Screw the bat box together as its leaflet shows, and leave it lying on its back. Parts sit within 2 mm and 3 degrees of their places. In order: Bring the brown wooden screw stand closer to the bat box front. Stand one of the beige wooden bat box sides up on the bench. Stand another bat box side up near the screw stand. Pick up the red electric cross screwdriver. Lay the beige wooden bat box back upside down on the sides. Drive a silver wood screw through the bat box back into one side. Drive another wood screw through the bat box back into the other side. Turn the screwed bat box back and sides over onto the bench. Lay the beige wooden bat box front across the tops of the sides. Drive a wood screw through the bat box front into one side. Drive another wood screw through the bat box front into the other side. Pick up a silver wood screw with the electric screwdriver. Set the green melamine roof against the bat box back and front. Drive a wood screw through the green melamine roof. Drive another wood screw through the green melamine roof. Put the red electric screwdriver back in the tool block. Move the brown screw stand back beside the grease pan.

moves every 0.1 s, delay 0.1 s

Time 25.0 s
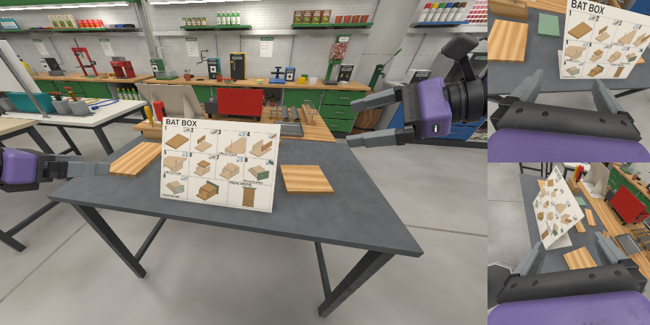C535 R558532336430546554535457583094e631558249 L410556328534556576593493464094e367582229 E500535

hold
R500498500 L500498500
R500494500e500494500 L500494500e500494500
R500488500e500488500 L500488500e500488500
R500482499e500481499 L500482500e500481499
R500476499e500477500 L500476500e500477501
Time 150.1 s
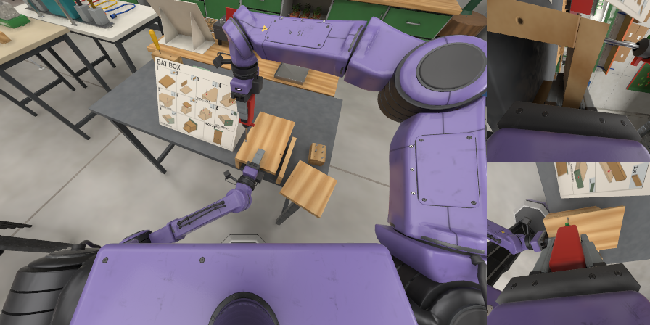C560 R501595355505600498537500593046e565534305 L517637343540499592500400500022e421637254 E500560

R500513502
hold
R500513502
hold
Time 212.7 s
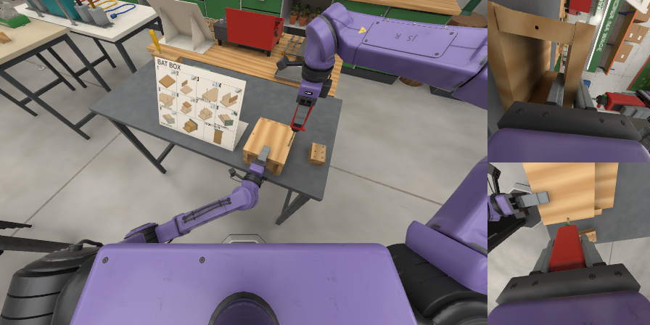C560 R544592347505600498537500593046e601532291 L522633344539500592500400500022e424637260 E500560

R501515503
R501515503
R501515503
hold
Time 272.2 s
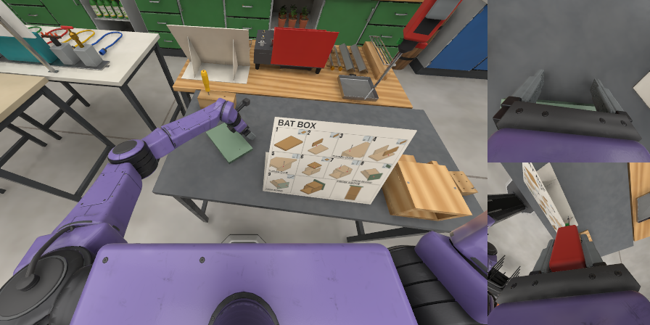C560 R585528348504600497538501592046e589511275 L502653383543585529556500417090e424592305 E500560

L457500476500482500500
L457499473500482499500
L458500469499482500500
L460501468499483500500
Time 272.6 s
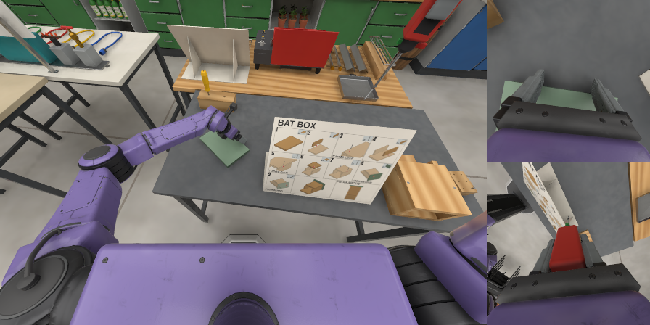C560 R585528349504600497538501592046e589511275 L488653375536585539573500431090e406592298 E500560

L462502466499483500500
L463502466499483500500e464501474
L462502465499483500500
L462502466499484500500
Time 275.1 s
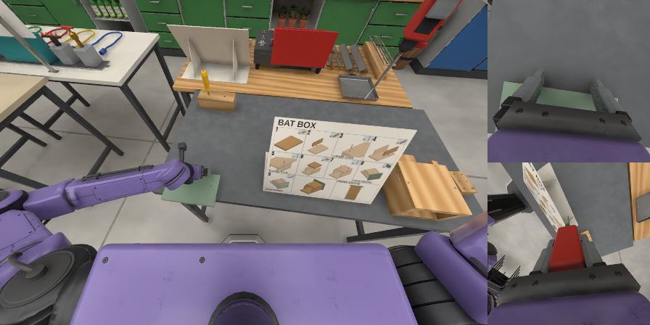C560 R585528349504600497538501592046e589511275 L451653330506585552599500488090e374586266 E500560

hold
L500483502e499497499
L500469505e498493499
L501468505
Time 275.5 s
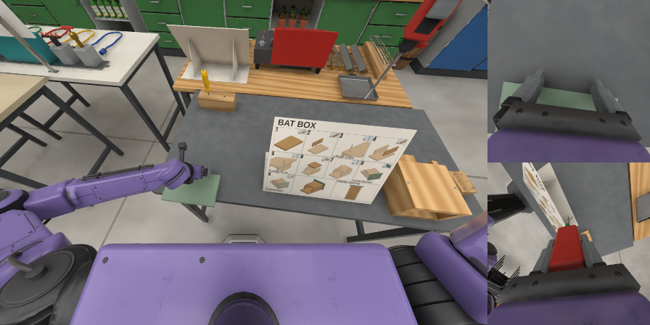C560 R585528349504600497538501592046e589511275 L451651331506585552599500488090e374585266 E500560

L501483503
hold
hold
hold
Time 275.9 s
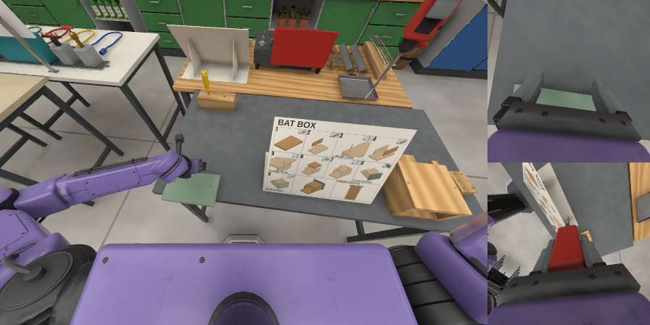C560 R585528349504600497538501592046e589511275 L451644332506585552599500488090e374583266 E500560

hold
hold
L495496510508502502500
L490492520516505503500
L486489527521506504500
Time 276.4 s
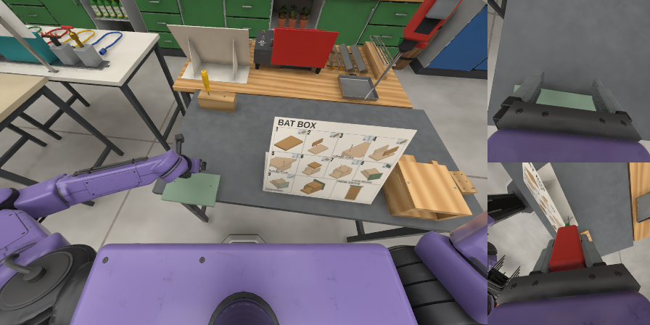C560 R585528349504600497538501592046e589511275 L450644334506583556599502487090e373583265 E500560

L485489526522507504460
L486488523522507505500
L487488521522507505500
L489487518522507506500
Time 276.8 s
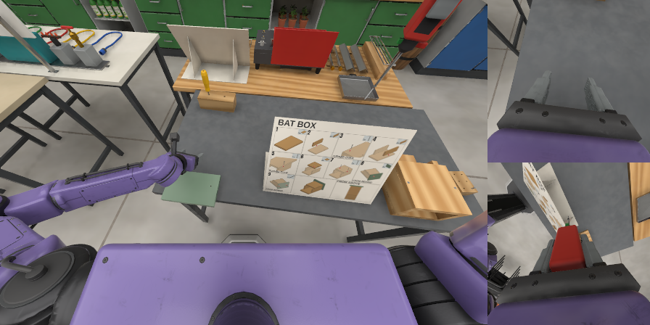C560 R585528349504600497538501592046e589511275 L445640343507566575597512480050e371582260 E500560

L490488515522507506500
L491487511523507506500
L492487508522507506500
L493486504522507506500
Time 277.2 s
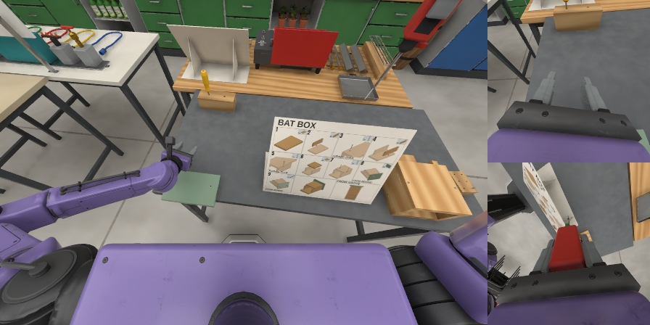C560 R585528349504600497538501592046e589511275 L441635348510544589594526477050e370582256 E500560

L494486501522507507500
L496486497522507507500
L496486494521507508500
L497487488521507508500
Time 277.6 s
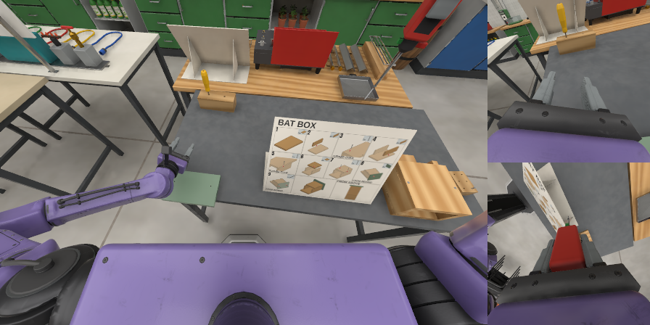C560 R585528349504600497538501592046e589511275 L439631349515520597589540478050e369582252 E500560

L499487482521507509500
L501487477521507509500
L502487473521506510500
L503488468520506511500
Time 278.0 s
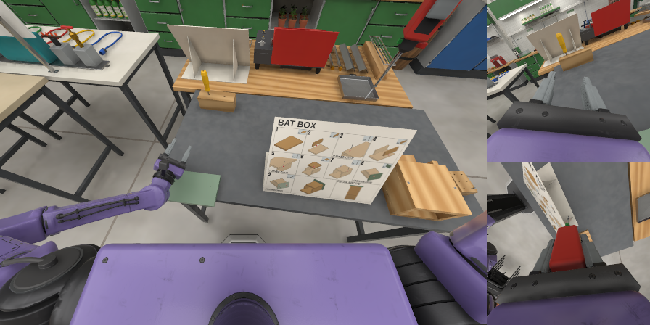C560 R585528349504600497538501592046e589511275 L439626342523498597582555482050e368581249 E500560

L505490461520505512500
L506492453519505514500
L509495446518504515500
L510498441516502516500
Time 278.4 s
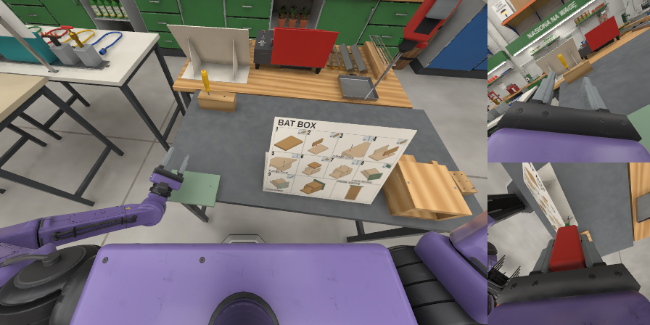C560 R585528349504600497538501592046e589511275 L441623328531480593570571492050e367580244 E500560

L511503437514500517500
L511508436511498519500
L510514436509496520500
L509521442505494520500e503515494
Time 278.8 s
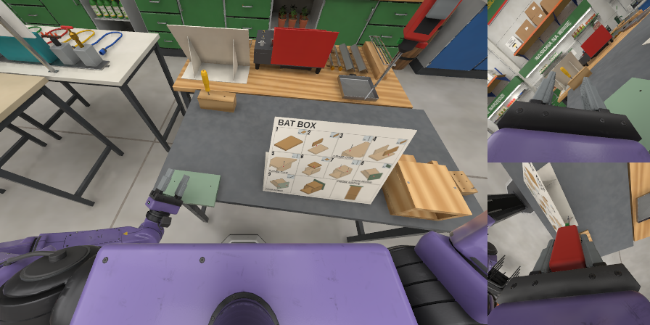C560 R585528349504600497538501592046e589511275 L446624306536474590553585503050e367580241 E500560

L507527449502492520500
L504533460498489520500
L501536471497487520500
L497540483495486519500
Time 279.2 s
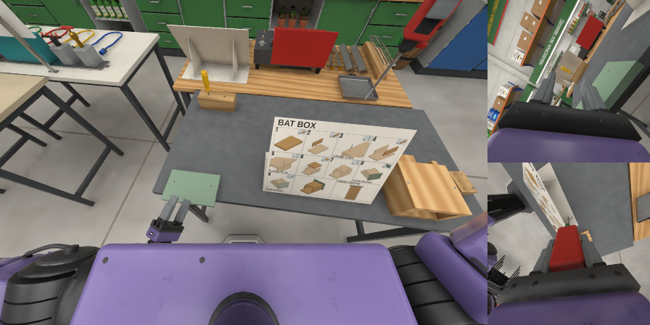C560 R585528349504600497538501592046e589511275 L448634288533481593530595509050e369589240 E500560

L494542493493486518500
L492540503492486516500
L491536508493487513500
L493526508495491509500
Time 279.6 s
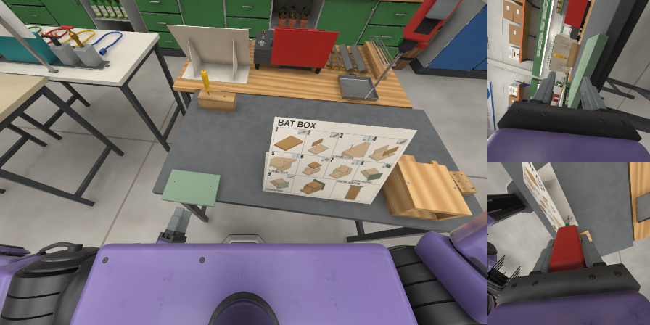C560 R585528349504600497538501592046e589511275 L446648286519494598507600504050e373598242 E500560

L495517504496494506500
hold
L499503500
hold
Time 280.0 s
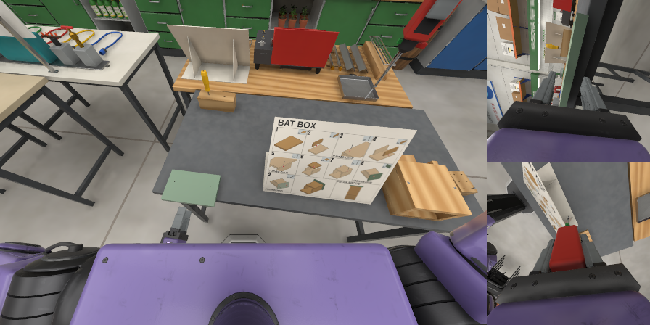C560 R585528349504600497538501592046e589511275 L445654288512500599500600500050e374601242 E500560

hold
hold
L502499511
L503499522
L505499530e501501507
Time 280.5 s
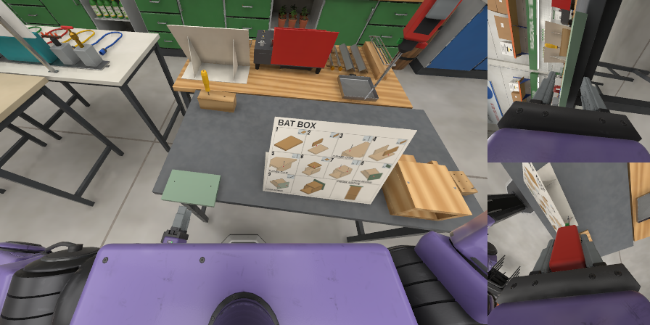C560 R585528349504600497538501592046e589511275 L445654291512500599500600500050e374601244 E500560

L504500529
L502500519
hold
hold
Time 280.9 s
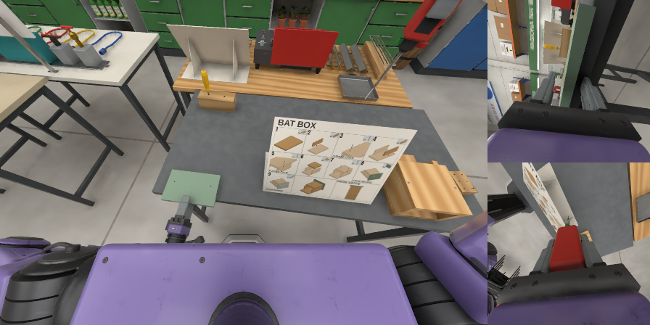C560 R585528349504600497538501592046e589511275 L446654299512500599500600500050e374601245 E500560

L500500499
L500500500500500500460
L500500500500500500460
L500500500500500500460
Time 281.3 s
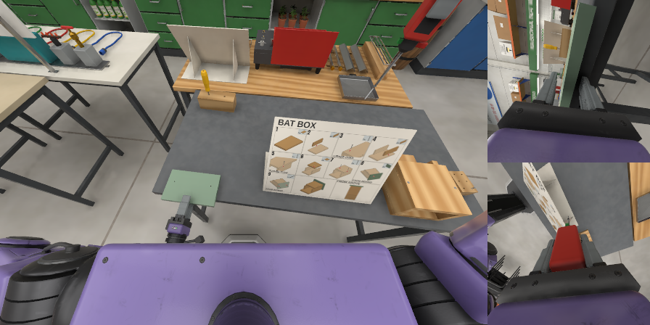C560 R585528349504600497538501592046e589511275 L446654299512500599500600500017e374601246 E500560

L500500499500500500483
hold
hold
hold
hold
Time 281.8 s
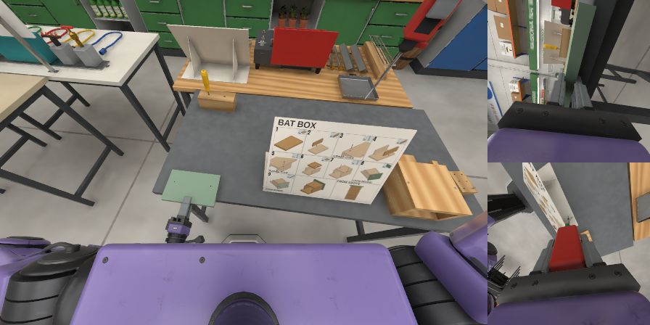C560 R585528349504600497538501592046e589511275 L446654299512500599500600500017e375601246 E500560

hold
L501489507499500500500
L502479517497500499500
L505475535495499498500
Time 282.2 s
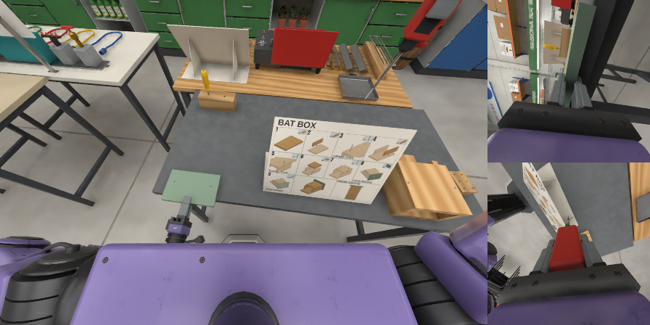C560 R585528349504600497538501592046e589511275 L446653300512501599500600499017e373599246 E500560

L507477551495499496500
L510474571498499494500
L510483568492499494500e501493519
L510481563490499494500e502493519
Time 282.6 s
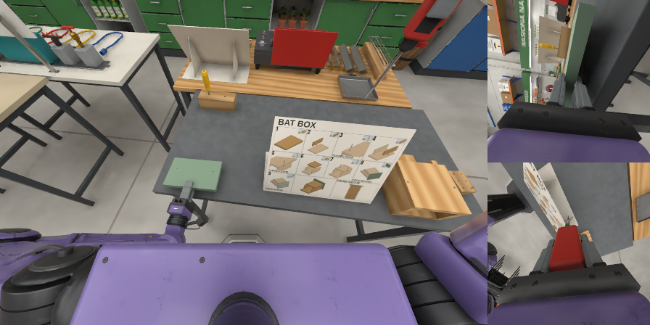C560 R585528349504600497538501592046e589511275 L448646317511510599505599489017e373595252 E500560

L510478559489499494500e504494520
L511475557488499494500
L512473557487498494500
L513471555486498493500
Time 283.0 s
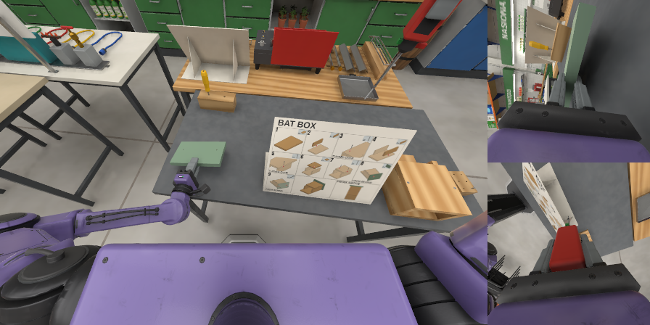C560 R585528349504600498538501592046e589511275 L452640339510525596512596474017e374593260 E500560

L515468551484498493500
L515463543483498493500
L516459534482497493500
L517457520481497493500e513485529
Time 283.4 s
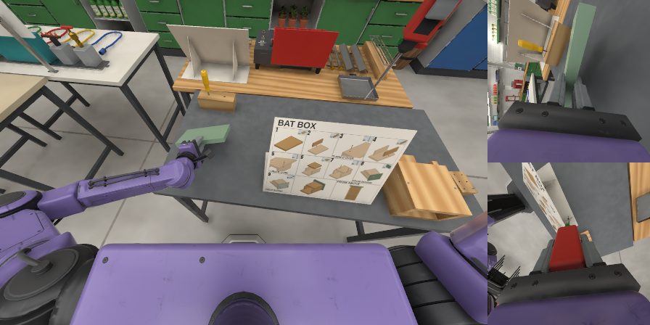C560 R585529348504600497538501592046e589511274 L456629356510545589521586454017e378587271 E500560

L518457507480496493500
L519458491480496494500
L520459479480496495500
L520460467480497496500
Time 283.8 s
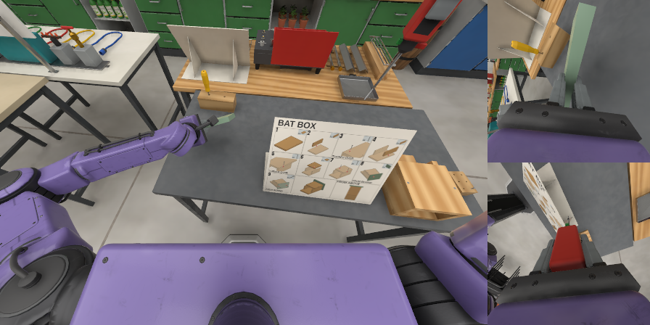C560 R585529348504600497538501592046e589511274 L463614359510566575531569435017e382581281 E500560

L520462459480497496500
L521464451480496497500
L522467446480496498500e518476520
L524471443480496500500e521479523
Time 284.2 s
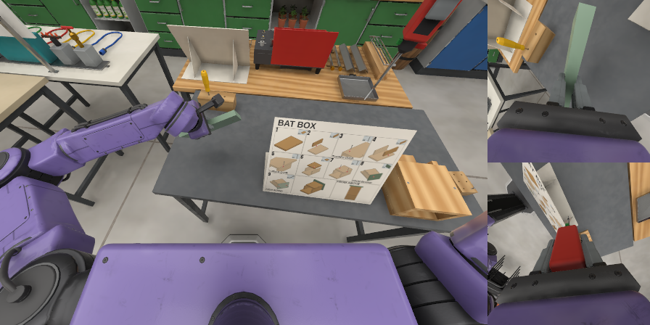C560 R585528349504600497538501592046e589511275 L470601344511582556537549421017e387571288 E500560

L525475441481496500500
L527480440481496501500
L529485439481496502500
L533491441480496503500
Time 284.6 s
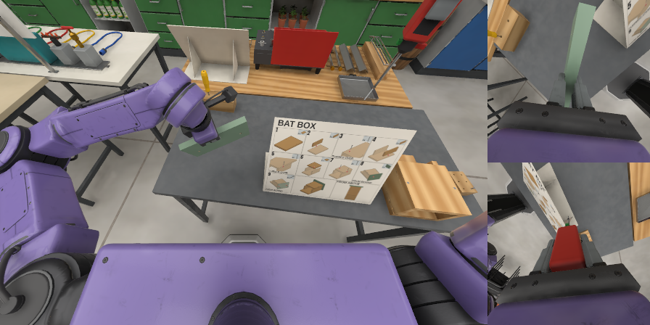C560 R585529349504600497538501592046e589511275 L480593323509594534540528413017e397564296 E500560

L538497445479496504500
L543505455479496505500
L544511466480497506500
L532511480486498504500
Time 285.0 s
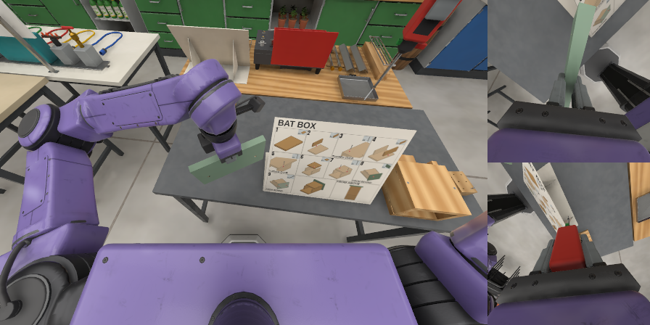C560 R585529349504600497538501592046e589511275 L494592305503600509543507410017e415562306 E500560

L516507491
L503502498499499500500
L498500499
hold
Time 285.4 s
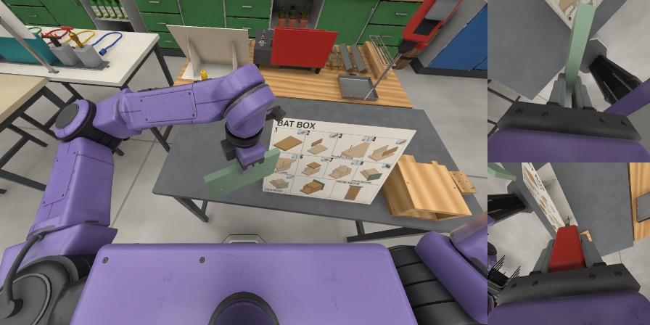C560 R585529349503600497538501592046e589511275 L500594301500600500544500410017e420563307 E500560

hold
hold
L501500500
L500500500
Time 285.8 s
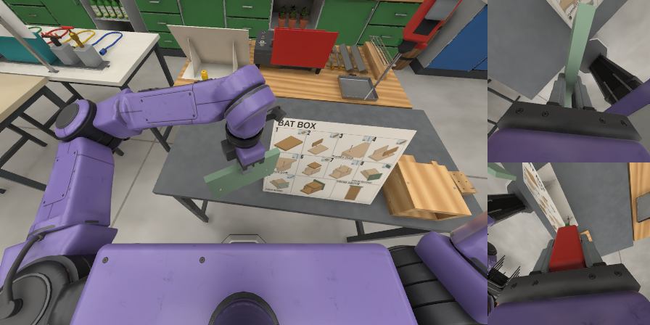C560 R585529349504600497538501592046e589511275 L500594301500600500544500410017e420564308 E500560

hold
hold
hold
hold
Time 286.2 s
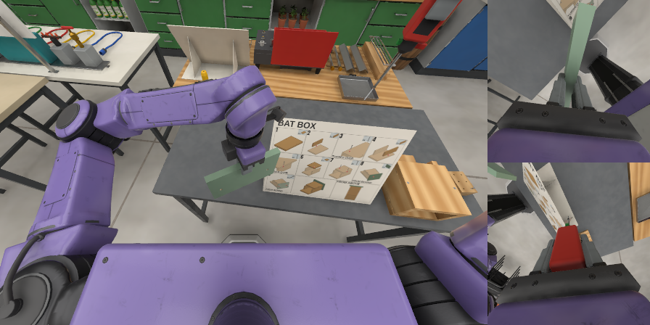C560 R585529349504600497538501592046e589511275 L500595302500600500544500410017e420564308 E500560

B500500499
B500500495
B500500489
B500500481
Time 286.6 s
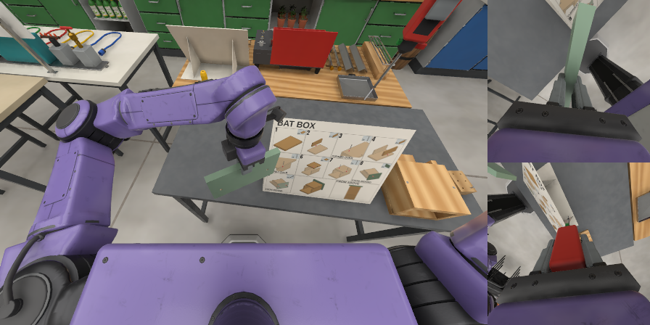C560 R585529348504600497538501592046e589511275 L500595302500600500544500410017e420564308 E500560

B500500475
R502499498 L501499499 B500500469
B500500463
B500500457
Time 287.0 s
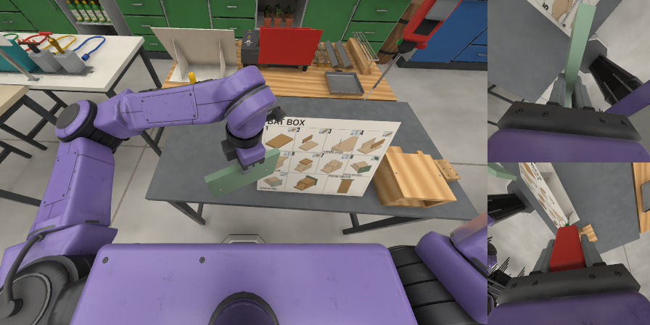C560 R585529348504600497538501592046e589511274 L500595302500600500544500410017e420564307 E500560

B500500452
L501499499 B500500447
B500500441
R501499498 B500500436
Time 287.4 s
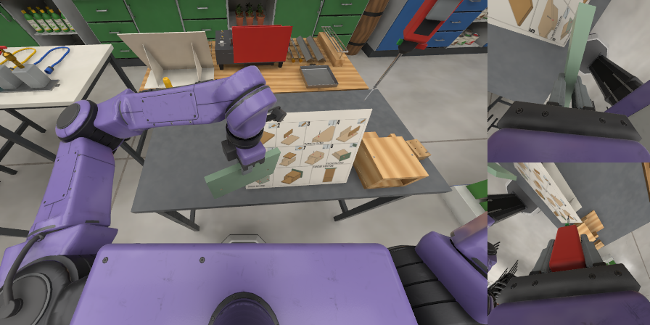C560 R586529348504600497538501592046e589511274 L500595302500600500544500410017e420564308 E500560

B500500432
R501498498 B500500428
B500500424
B500500420
